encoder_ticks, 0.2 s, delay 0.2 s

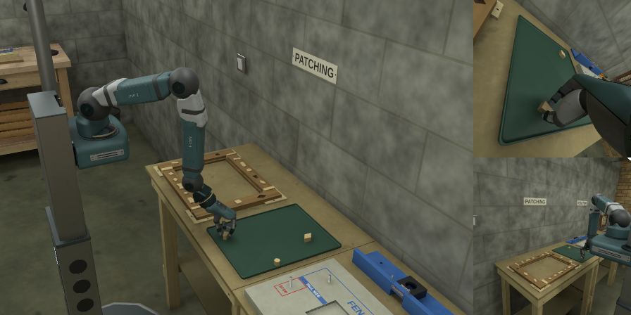R joints 42 66 118 -41 -5, 405 -296 25, -3 -5 -100, 79 -61 1, 4, tips 15 33 124, 16 60 125, 6 44 69. Torso joints 862. Base. Camera -216 -1594 1073, 41 79 -46, 89 -45 0
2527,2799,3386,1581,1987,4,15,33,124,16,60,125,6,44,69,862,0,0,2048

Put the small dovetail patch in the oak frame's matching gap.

2522,2788,3395,1580,1926,0,15,37,123,16,57,124,6,44,69,862,0,0,2048
